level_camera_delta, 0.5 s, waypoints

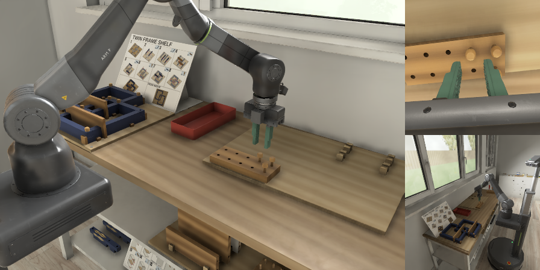R 177 504 967, 0 100 0, 77 0 -64, 30. Base. Camera 609, 0 44 90, 100 0 0

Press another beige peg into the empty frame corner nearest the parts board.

R498500501 B500500500
